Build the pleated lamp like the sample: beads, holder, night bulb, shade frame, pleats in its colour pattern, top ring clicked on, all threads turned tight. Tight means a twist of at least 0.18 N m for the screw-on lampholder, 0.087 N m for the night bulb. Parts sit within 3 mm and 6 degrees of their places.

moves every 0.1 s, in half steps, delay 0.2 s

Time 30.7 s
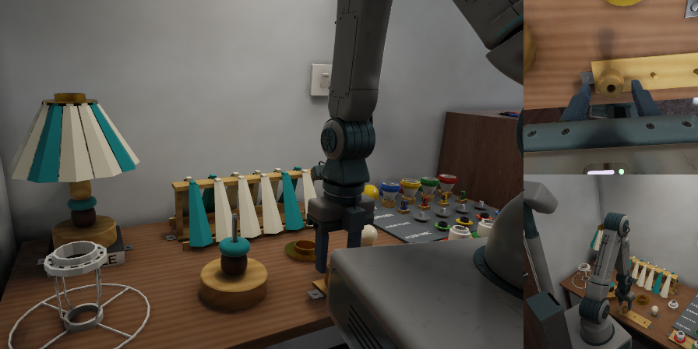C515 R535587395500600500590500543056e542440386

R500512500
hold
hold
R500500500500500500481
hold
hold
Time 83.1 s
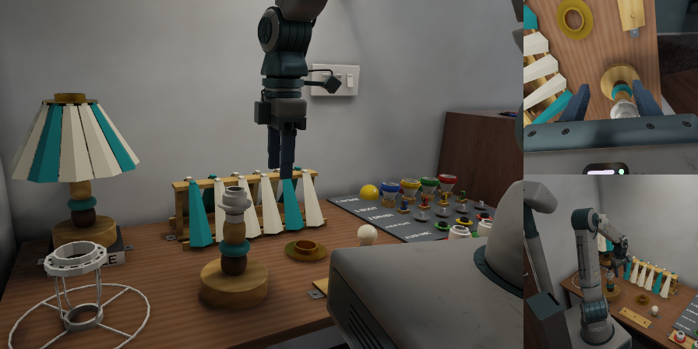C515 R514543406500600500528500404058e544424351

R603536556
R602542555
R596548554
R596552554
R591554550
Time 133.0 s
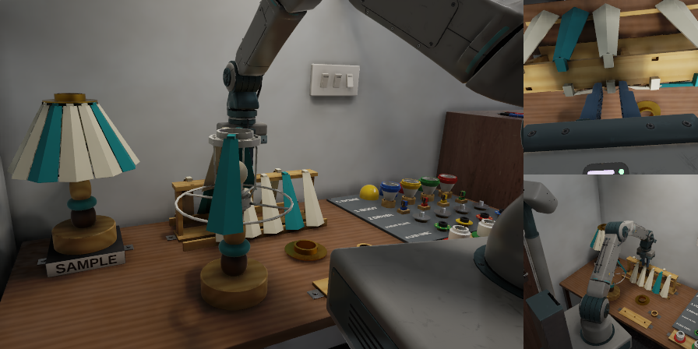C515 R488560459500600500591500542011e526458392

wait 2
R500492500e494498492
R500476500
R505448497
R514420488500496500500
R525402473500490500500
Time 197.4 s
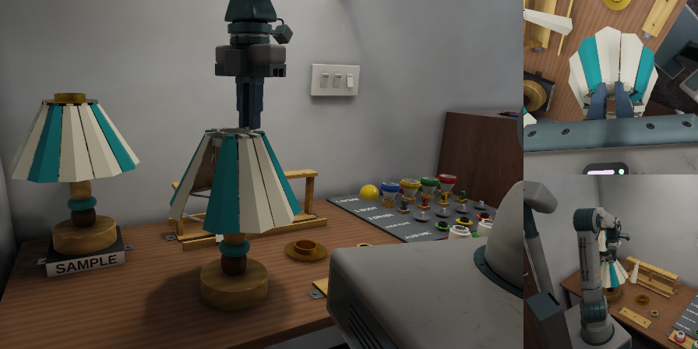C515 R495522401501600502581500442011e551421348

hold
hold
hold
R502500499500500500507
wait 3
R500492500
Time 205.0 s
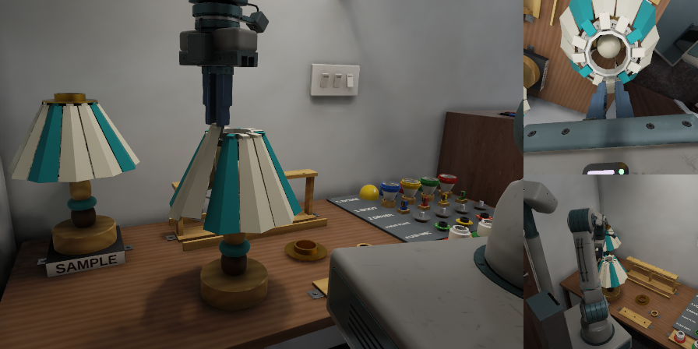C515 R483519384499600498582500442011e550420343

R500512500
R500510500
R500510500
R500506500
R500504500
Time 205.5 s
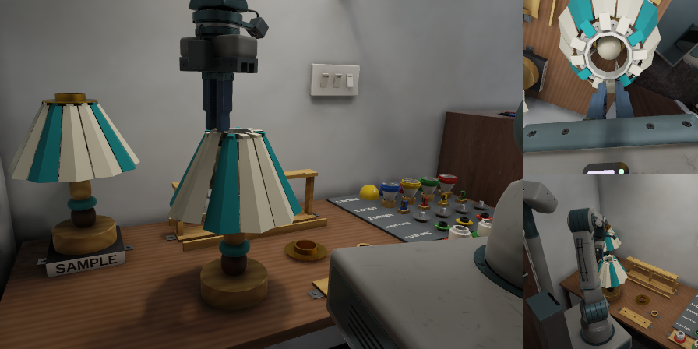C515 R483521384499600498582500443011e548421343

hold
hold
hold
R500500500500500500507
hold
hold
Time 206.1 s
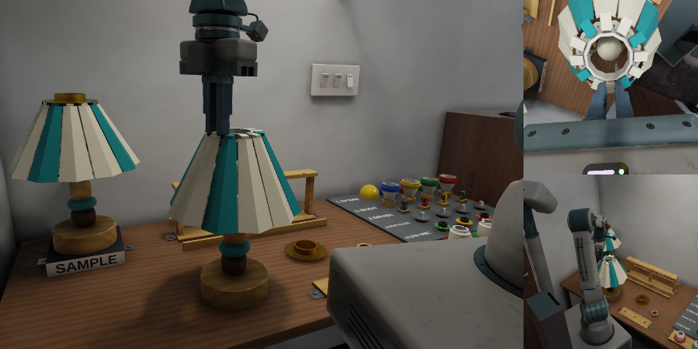C515 R483522384499600498582499443017e548421343

hold
R503492501
R503480501
R506468508500500500540
R512462521500498500540
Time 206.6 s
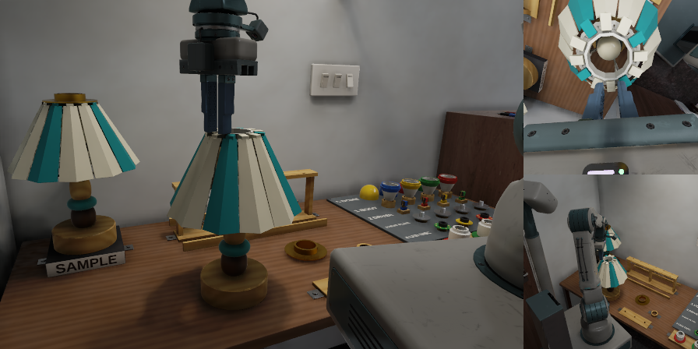C515 R484520384499600498582499443018e549421343

R525464544500496500534
R538474568500492500500
R551496584500488500500
R556524587500486500500
R559548581502484499500
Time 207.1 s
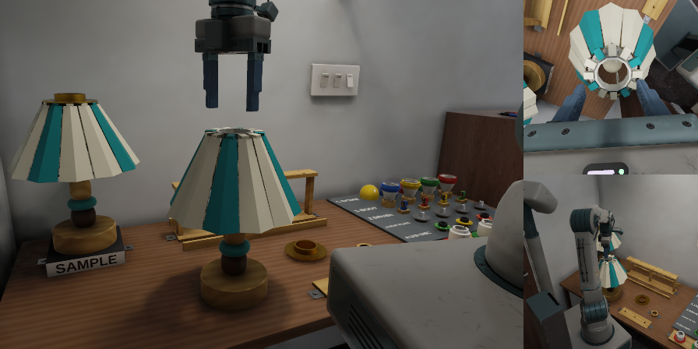C515 R491513397499600498585500447070e552420346

R556564573502482499500
R555574564502480499500
R553580558502480499500
R552586552502480499500e469524543
R551590548500480500500e469528547
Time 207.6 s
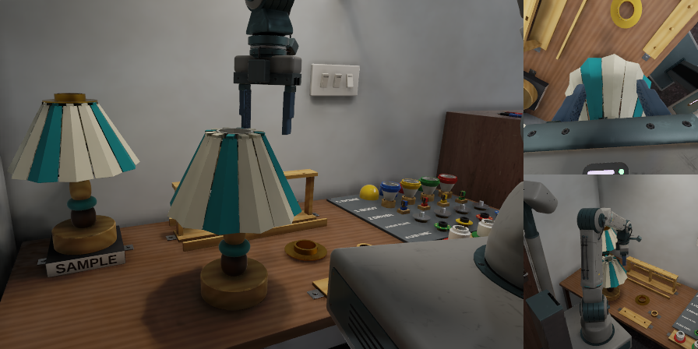C515 R504529415500600499592500461070e548423355

R548594543501480502500e472530555
R547596538501480502500
R546598532502480499500
R543600529502480499500
R541600525502482499500
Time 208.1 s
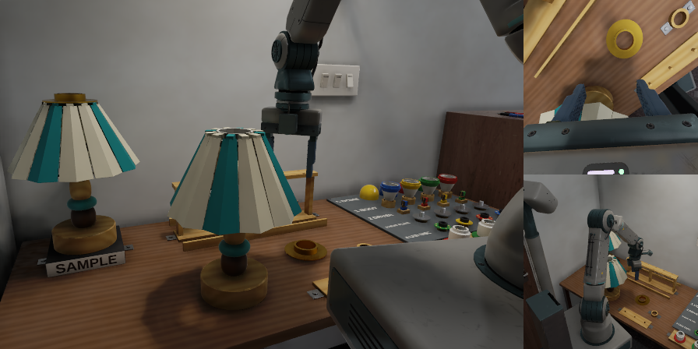C515 R517556426500600499598500479070e541431370

R538602525500484500500
R531598520500488500500
R521590513500492500500
R512570507503496501500
R506548501
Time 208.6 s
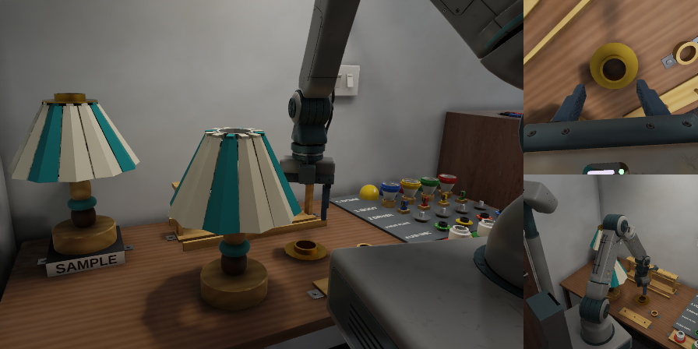C515 R525580431500600499600500490070e538444388

R503526501
R500510500
hold
hold
R502508499
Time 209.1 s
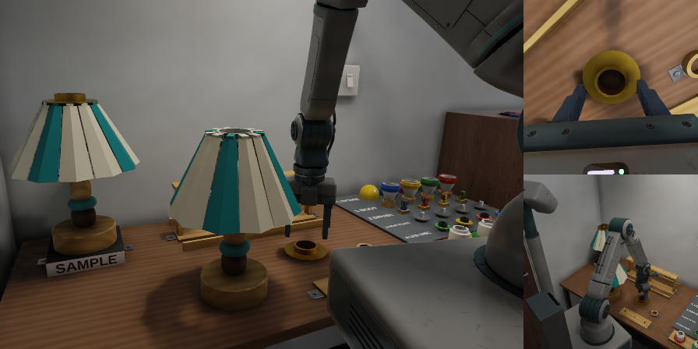C515 R525585431500600500600500490070e537448392

R502520499
R502530499
R500532500500498500500
R502526499
R502518499
hold
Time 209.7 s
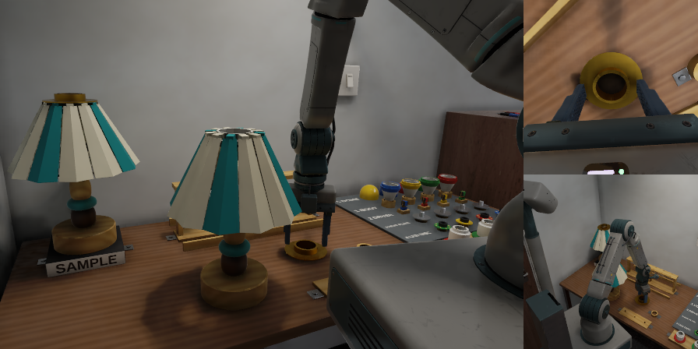C515 R526591431500600500600500491070e536453396

R500504500
hold
R500500500500500500479
hold
hold
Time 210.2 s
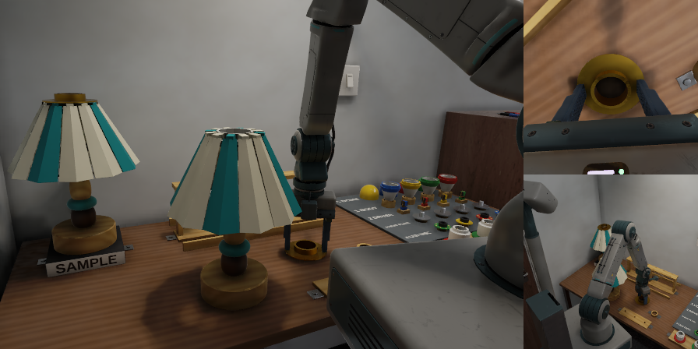C515 R526593431500600500600500491070e536454396

hold
R500492500
R500480500500500500497
R499458498500502500500
R499438498500502500497
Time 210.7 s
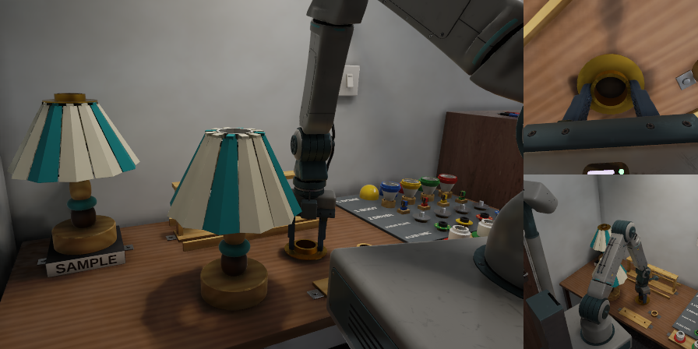C515 R526591431500600500600500491052e536452395

R497418495502504499497
R492402491503508498500
R486394486503512498500
R483390482503514498500
R482392481503516498500
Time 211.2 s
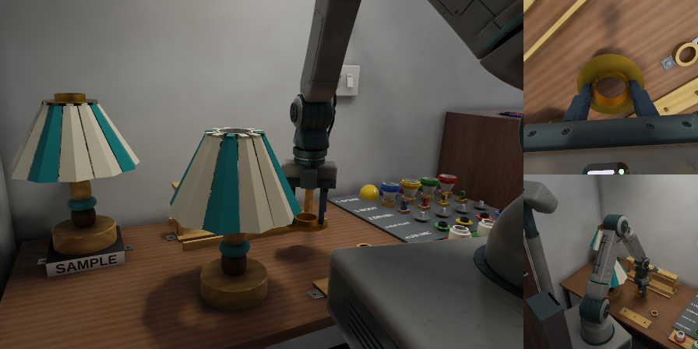C515 R524568429501600502599499485052e538439381

R481392479503516498500
R480394477502518499500
R479394476502518499500
R475396473502518499500
R470398470503518498500
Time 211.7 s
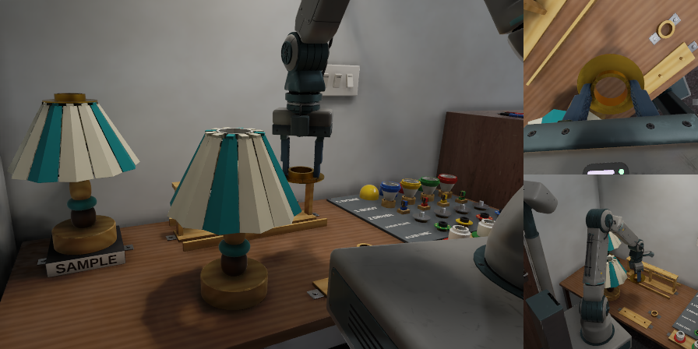C515 R519543424503600504596499471052e545426361

R465402463503518498500
R460406459504518499500
R453416452504518499500
R442430442504520499500
R433454432503520498500
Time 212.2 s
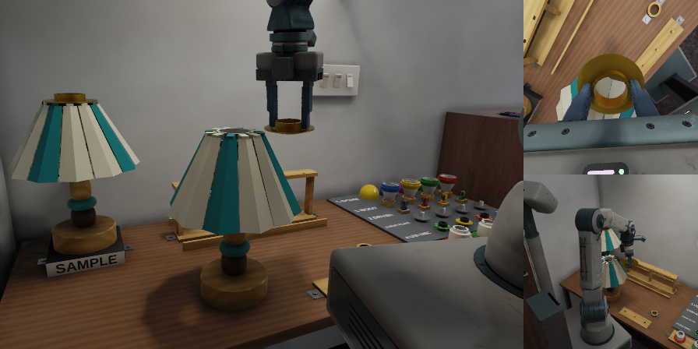C515 R510519414504600507590499457052e555419348

R427480426504520499500
R429504430503516501500
R438518440502512499500
R454520456500508500500
R471518471
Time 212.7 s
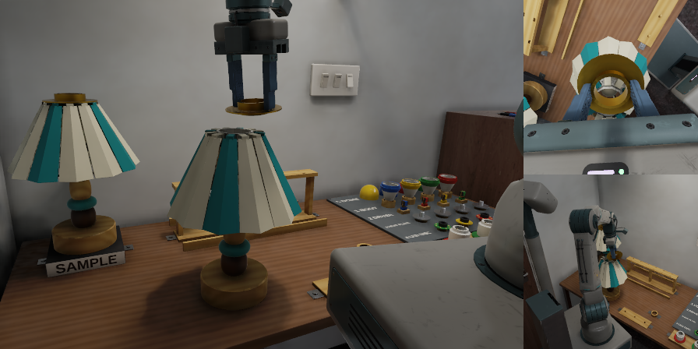C515 R494514397507599509583500444052e553419342

R484512484
hold
hold
hold
hold
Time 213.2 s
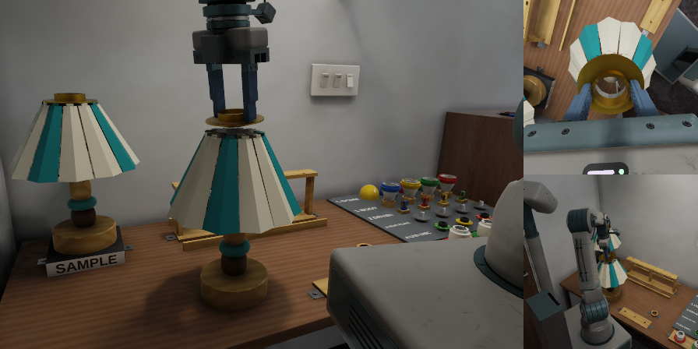C515 R489517393507599509582500442052e550420342

hold
R502506499
R503512501
R503514501
R500510500e491502494
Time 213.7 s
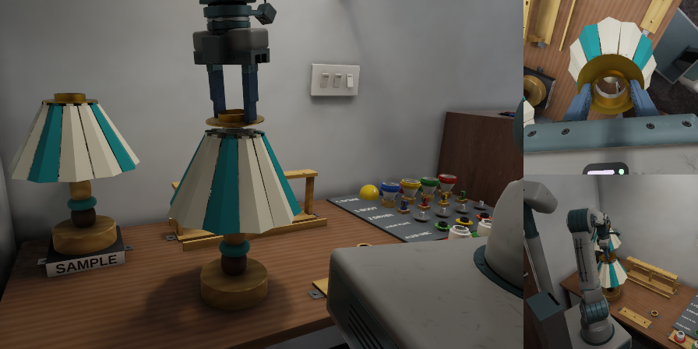C515 R490518393507599509582500442052e550420342

R499506498
R498502497
R498500497
hold
R498500497
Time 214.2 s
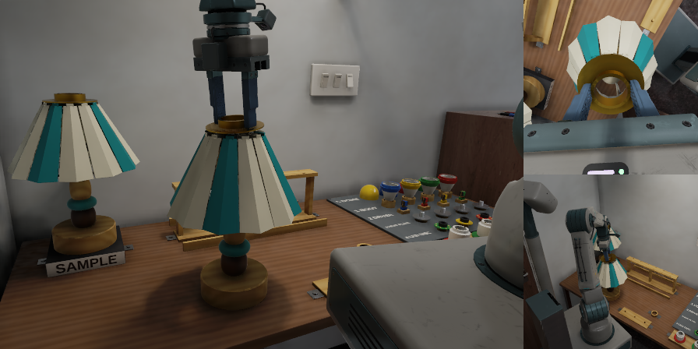C515 R489519392507599509582500442052e548421341

hold
R499502498492500506500
R501504502486500512500
R503504505486500512500
R505504504488500508500
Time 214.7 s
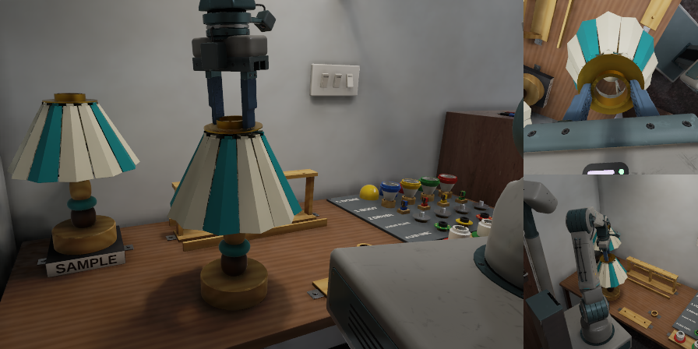C515 R489520392503600504582500442052e549420342

hold
hold
hold
R500504500
R501508502
R501514502
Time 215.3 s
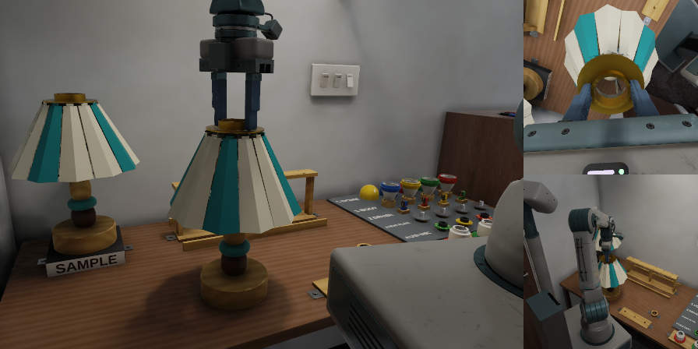C515 R489521393500600499582500442052e549420344

R500518500
R500524500
R500528500
R500534500
R500536500
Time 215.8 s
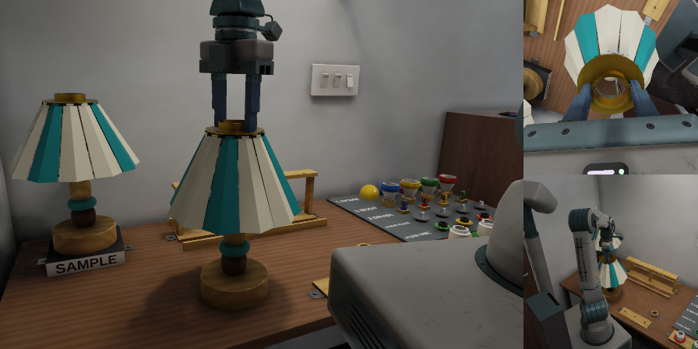C515 R489521393499600499582500442052e549421344

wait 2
R500530500
R500522500
R500514500
R500506500
R500498500
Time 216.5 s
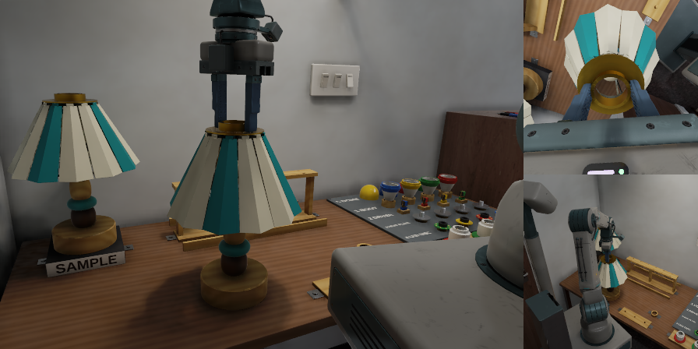C515 R489521393500600499582500442052e549421344

R500494500
R500492500
hold
hold
hold
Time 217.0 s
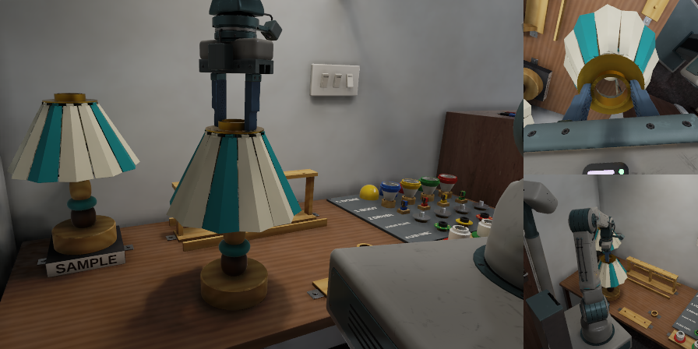C515 R489520393500600499582500442052e549420344

hold
R500500500500498500500
hold
R500502500
R502504499
R502504499500500500518
